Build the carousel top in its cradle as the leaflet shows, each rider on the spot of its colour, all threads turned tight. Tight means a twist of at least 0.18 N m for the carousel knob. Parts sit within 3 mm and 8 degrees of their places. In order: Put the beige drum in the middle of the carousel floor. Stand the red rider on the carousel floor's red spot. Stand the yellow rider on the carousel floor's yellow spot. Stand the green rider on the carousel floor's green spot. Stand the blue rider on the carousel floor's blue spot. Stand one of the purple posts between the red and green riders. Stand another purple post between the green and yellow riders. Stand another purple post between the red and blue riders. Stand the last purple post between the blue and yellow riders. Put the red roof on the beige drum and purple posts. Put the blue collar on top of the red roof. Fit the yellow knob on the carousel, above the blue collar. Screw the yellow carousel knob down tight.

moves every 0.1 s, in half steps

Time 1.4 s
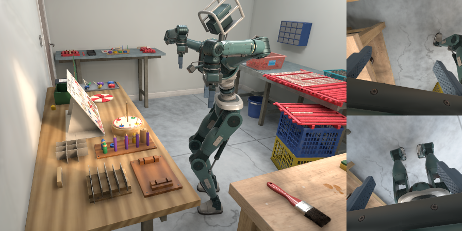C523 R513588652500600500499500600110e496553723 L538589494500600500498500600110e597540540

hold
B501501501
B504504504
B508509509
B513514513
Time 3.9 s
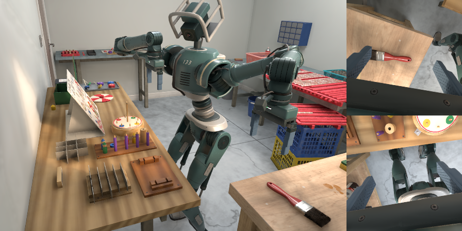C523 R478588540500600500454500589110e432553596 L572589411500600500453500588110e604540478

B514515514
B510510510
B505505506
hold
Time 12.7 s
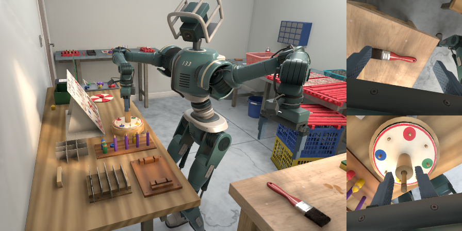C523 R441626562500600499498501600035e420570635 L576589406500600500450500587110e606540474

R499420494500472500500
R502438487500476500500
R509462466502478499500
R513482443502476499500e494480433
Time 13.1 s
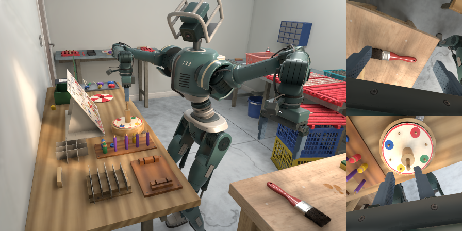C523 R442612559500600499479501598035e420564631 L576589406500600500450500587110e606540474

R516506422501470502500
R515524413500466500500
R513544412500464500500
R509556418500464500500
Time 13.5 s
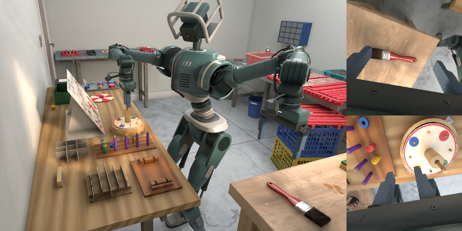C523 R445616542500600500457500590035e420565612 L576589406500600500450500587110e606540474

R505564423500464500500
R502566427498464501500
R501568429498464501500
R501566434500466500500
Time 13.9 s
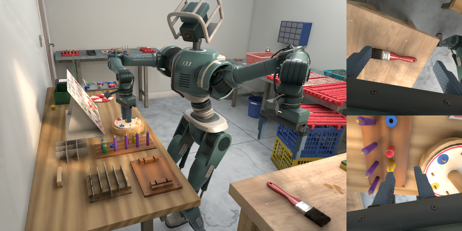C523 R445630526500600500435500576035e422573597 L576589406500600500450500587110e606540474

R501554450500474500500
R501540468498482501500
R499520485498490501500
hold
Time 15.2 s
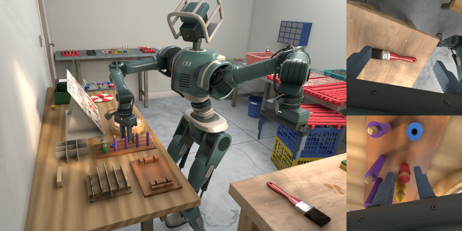C523 R446650518500600500425500566035e425583589 L576589406500600500450500587110e606540474

R500518500
R500508500
hold
hold
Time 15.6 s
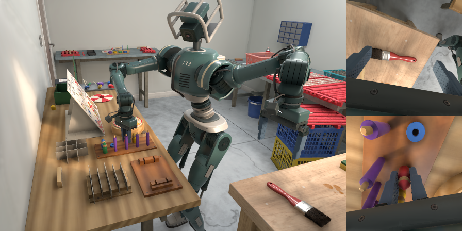C523 R445652518500600500425500566020e426584589 L576589406500600500450500587110e606540474

hold
R499500503
R496488509500504500500
R489472522502508499500
R478460543500514500500
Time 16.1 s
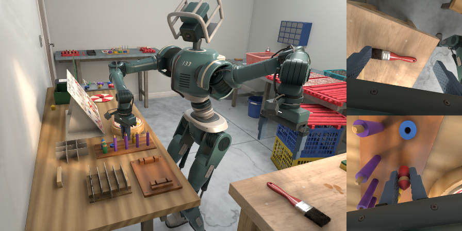C523 R444649521500600500427500569020e424583592 L576589406500600500450500587110e606540474

R466454565500520500500
R465452579500522500500
R468450585502524499500
R471458587502524499500
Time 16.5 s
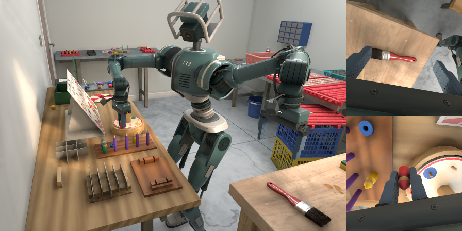C523 R437639538500600499440500580020e420577608 L576589406500600500450500587110e606540474

R473464591502526499500
R473476595502524499500
R470482594500524500500e505486601
R469494588500522500500e514486596
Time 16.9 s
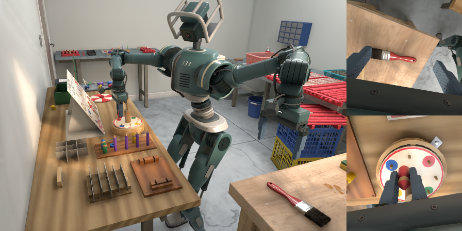C523 R431634558500600499455501589020e419574629 L576589406500600500450500587110e606540474

R473506577502520499500e515498580
R480518553502516499500e513508554
R489524531500512500500
R496518513
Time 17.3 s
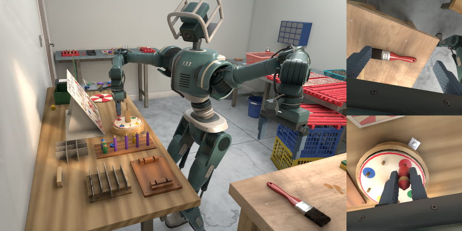C523 R427638568500600499465501594020e422574642 L576589406500600500450500587110e606540474

hold
hold
R499502498
R499506498
R500508500503500501500
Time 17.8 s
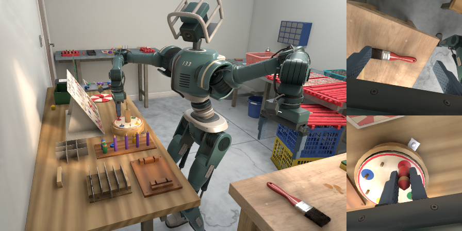C523 R427638568500600500465500594020e422575642 L576589406500600500450500587110e606540474

R500510500
R500510500
R500510500
R500510500
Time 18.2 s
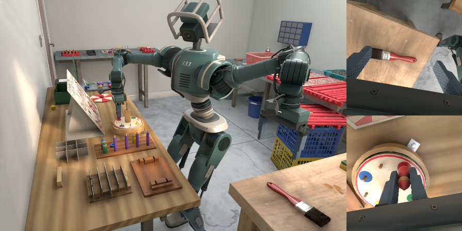C523 R427641568500600501465499594020e422576642 L576589406500600500450500587110e606540474

R500512500
R500512500
R500510500
R500508500
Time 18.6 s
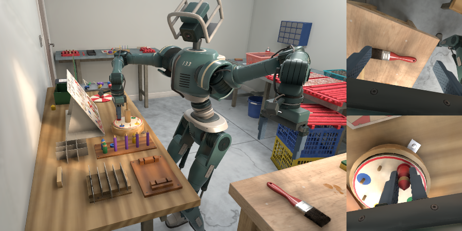C523 R427643568500600501465499594020e422577641 L576589406500600500450500587110e606540474

R500506500
hold
hold
R500500500
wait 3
R500500500500500500513
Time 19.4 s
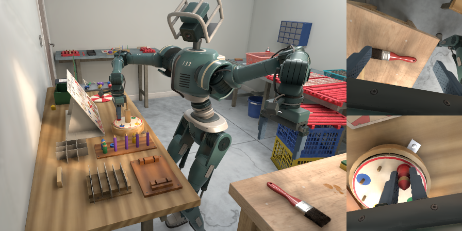C523 R427643568500600501465499594020e422577641 L576589406500600500450500587110e606540474

hold
hold
hold
R500492500
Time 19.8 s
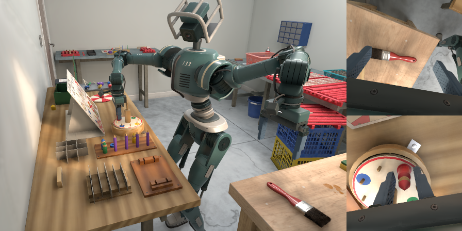C523 R427643568500600501465499594033e422577641 L576589406500600500450500587110e606540474

R500472500500504500500
R498450501500510500500
R499438503500516500503
R502440495500518500500
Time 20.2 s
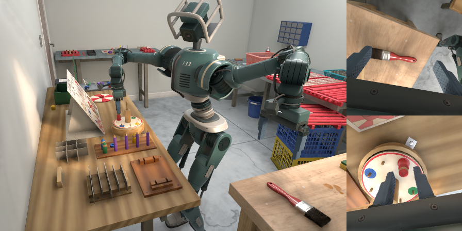C523 R427632568500600500473500596036e422574642 L576589406500600500450500587110e606540474

R509452475500518500500
R518466448500522500500
R530478423500526500500
R544488407500530500500e485486402
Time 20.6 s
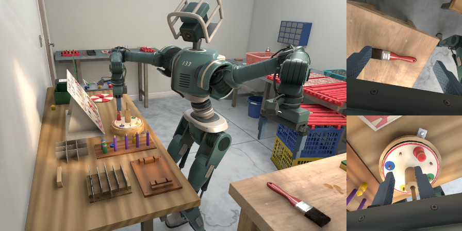C523 R432626556500600500489500599036e420571632 L576589406500600500450500587110e606540474

R553502402500532500500e491492392
R556516405498532501500e499500394
R561526409497532499500
R561532414498534501500
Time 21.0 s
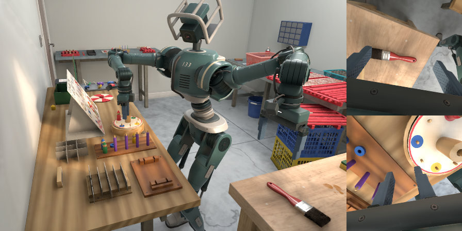C523 R444629536500600500513500599036e419570610 L576589406500600500450500587110e606541474

R558538418498532501500
R552544427498530501500
R537540449497522499500
R523532470499514498500
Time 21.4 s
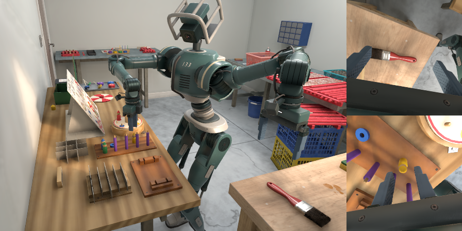C523 R454638523500600500531500595036e424575592 L576589406500600500450500587110e606541474

R510518488
hold
R500500500498500501500
R498498501
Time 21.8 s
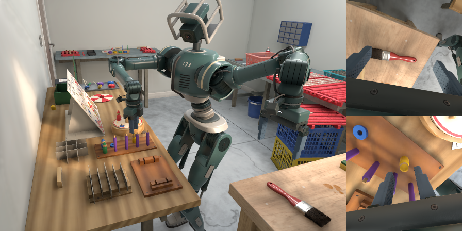C523 R455639522500600500533501594036e424576590 L576589406500600500450500587110e606541474

hold
R498504501
R498520501502500499500
R498536501
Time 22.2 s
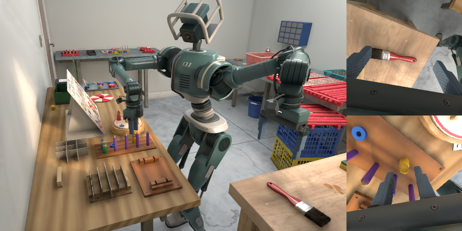C523 R454642522500600500533500594036e424577591 L576589406500600500450500587110e606541474

R500550500
R500552500
R500542500
R501528502500500500464
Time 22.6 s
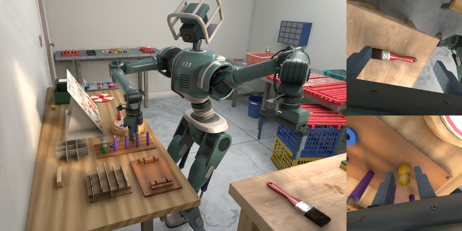C523 R454651522500600500533500594036e425582590 L576589406500600500450500587110e606541474

R502514499
R500506500
hold
hold
hold
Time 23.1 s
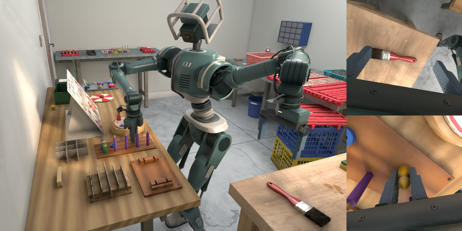C523 R454652522500600500533500594020e425583590 L576589406500600500450500587110e606541474

R500494504500498500500
R499478512500492500500
R500462525500484500500
R500454543500474500500
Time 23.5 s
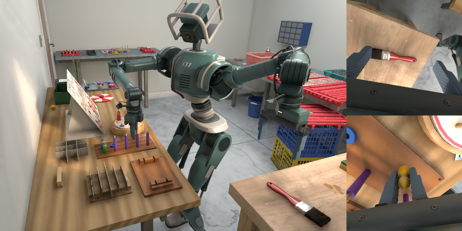C523 R454647526500600500525500597020e424581592 L576589406500600500450500587110e606541474

R499452559500468500500
R499454568502464499500
R500460570502464499500
R500466572502464499500
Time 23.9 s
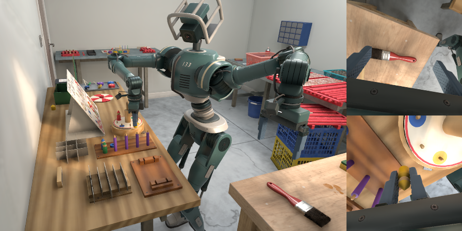C523 R454638540500600500499500600020e420575605 L576589406500600500450500587110e606541474

R499476575500466500500
R499486575500466500500
R499498566502470499500
R498512544502476499500
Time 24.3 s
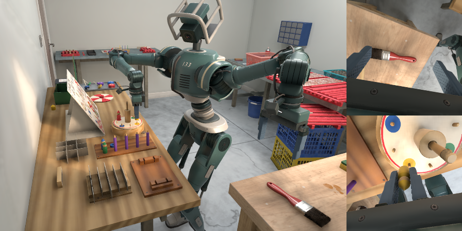C523 R454636555500600500476500597020e419573619 L576589406500600500450500587110e606541474

R499516521502484499500
R499510507
Re500494500
hold
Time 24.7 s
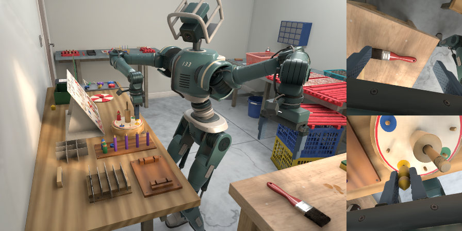C523 R453637556500600501471500596020e419574622 L576589406500600500450500587110e606541474

hold
R500504500
R501506497
R501510497498500501500
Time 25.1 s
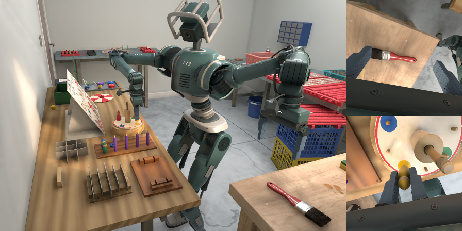C523 R454638556500600501472500596020e419573622 L576589406500600500450500587110e606540474

R502510499
R500510500
R500510500
R500510500
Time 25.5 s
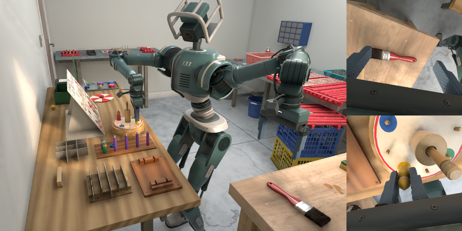C523 R454641556500600500472500596020e419575622 L576589406500600500450500587110e606540474

R500512500
R500512500
R500512500
R500508500
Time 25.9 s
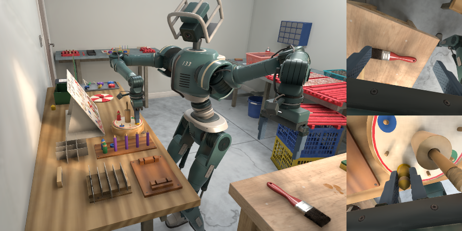C523 R454643556500600500472500596020e419576621 L576589406500600500450500587110e606540474

R500504500
hold
hold
R500500500
hold
hold
hold
R500500500500500500513
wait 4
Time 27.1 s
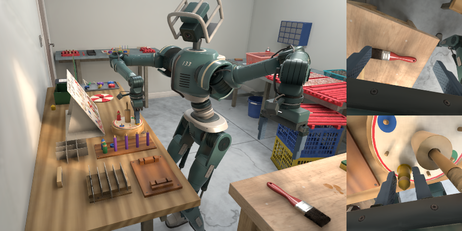C523 R454643556500600500472500596033e419576621 L576589406500600500450500587110e606540474

hold
R500496500
R500476500500504500500
R500454500500510500500
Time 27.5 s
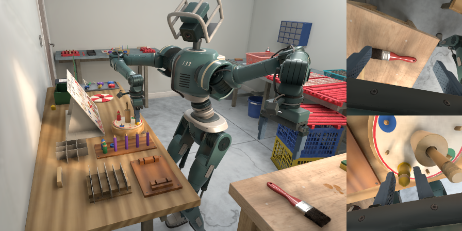C523 R454640556500600500474500596033e419575622 L576589406500600500450500587110e606540474

R501440502500516500500
R499440498500520500503
R488456481500522500500
R476476458502522499500
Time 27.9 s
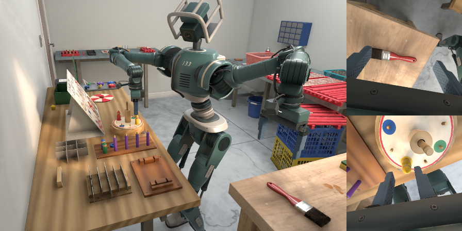C523 R452629554500600500488500599036e419570622 L576589406500600500450500587110e606540474

R462492432502528499500
R452498412500532500500
R447504403500536500500
R448508401501536502500e511500422
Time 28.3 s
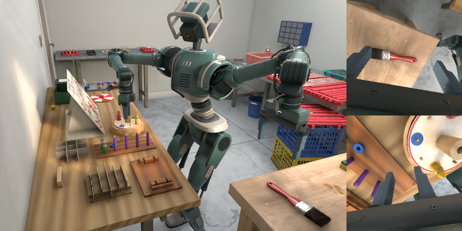C523 R442629536501600501512499599036e420570609 L576589406500600500450500587110e606540474

R450512400499536503500e516502422
R450514400499536503500e522506416
R451518402498536501500
R451520402498536501500
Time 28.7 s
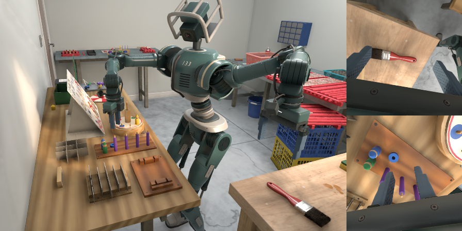C523 R432631515501600501537499593036e424571591 L576589406500600500450500587110e606540474

R452526403499536503500
R456530412499534503500
R468532435499526503500
R480530461498518501500
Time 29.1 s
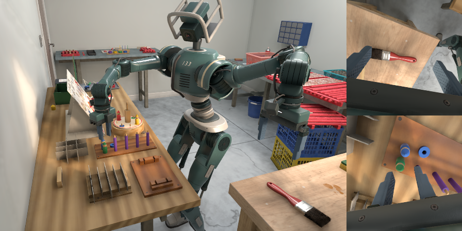C523 R425637499501600501556499583036e433576574 L576589406500600500450500587110e606540474

R491518482
hold
hold
R498504501
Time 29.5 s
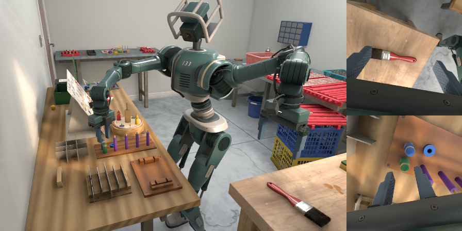C523 R424639498501600500558499582036e435577572 L576589406500600500450500587110e606540474

R498516501499500503500
R501532502
R503546501
R500554500
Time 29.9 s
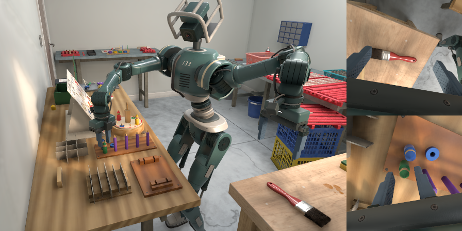C523 R424646498500600500558500581036e435580572 L576589406500600500450500587110e606540474

R500546500
R502532499500500500464
R502518499
R500508500
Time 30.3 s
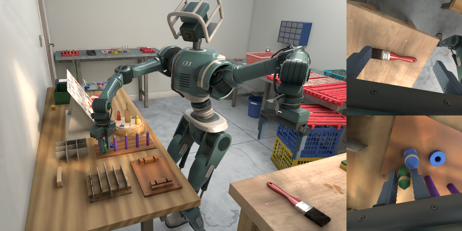C523 R424652498500600500558500581021e437584571 L576589406500600500450500587110e606540474

hold
hold
hold
R500498500
R501478502500496500500
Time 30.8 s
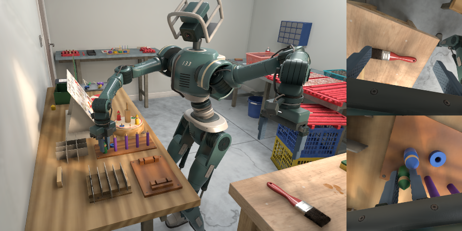C523 R424652498500600500558500582020e437584571 L576589406500600500450500587110e606540474

R505454506500488500500
R517432525500480500500
R530422545500472500500
R542428564500468500500
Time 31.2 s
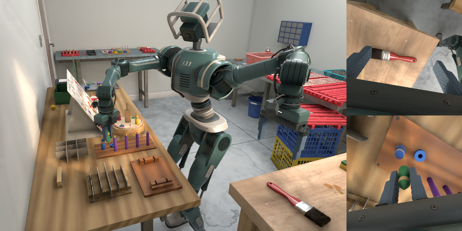C523 R429638505499600499544501590020e431577578 L576589406500600500450500587110e606540474

R551442580501468497500
R555458588501468497500
R555468593502468499500
R554474598502466499500
